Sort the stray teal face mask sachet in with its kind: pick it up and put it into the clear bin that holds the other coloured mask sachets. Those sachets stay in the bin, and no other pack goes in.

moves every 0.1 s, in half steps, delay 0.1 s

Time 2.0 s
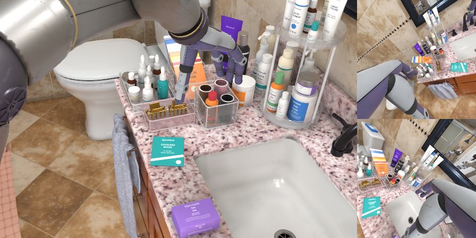C539 R511607409500600500572500570106t516488636i528615637m506616638r482616634 L421594456501600500428501431105t517512636i528385637m506384638r482384634

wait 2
Rr501490502
Rr504459498
Rr506431479
Rr505431459
Rr503458464
Rr501482473
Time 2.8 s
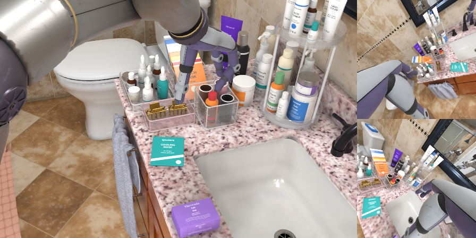C539 R511607409500600500572500570106t516488636i528615637m505616638r488549617 L421594456501600500428500431105t517512636i528385637m506384638r482384634

Rr500494486
Rr500497492
R503506503496496500500t500505501i500495501m500495500
R506516505487488500500
R508530510475476502500m500495500
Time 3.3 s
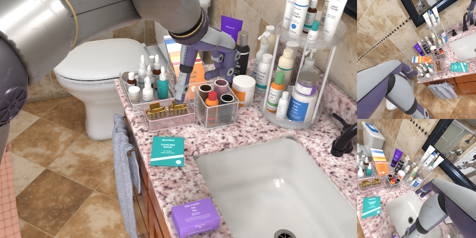C539 R511608410500600498570502571106t517490636i528612638m506613638r489531588 L421594456501600500428501431105t517512636i528385637m505384638r482384634

R511544518463462503500t500505501m500499500r500499499
R508558526460448506500t500501500m500499500r500499500
R503564528460440510500
R497564530465436515500
R491564533470432517500t500499500r500501500
